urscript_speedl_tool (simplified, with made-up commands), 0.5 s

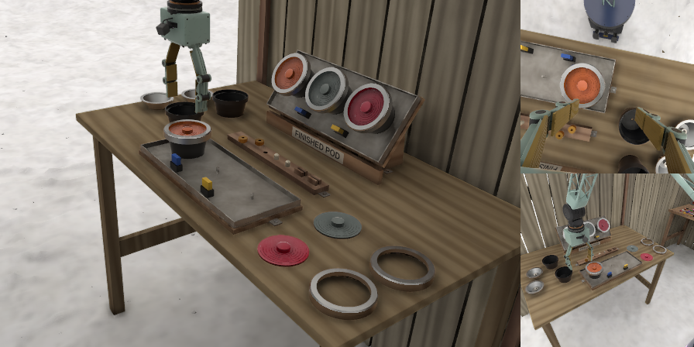R -179 545 1473, 0 100 -1, -64 1 77, 135. Base. Camera 679, 2 46 89, 100 -5 0

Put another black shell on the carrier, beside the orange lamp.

speedl(in_tool([-0.097, 0.161, 0.025, -0.01, 0.00, -0.66]), a=5)
rq_move(60)
set_base([0.000, 0.000, 0.000])
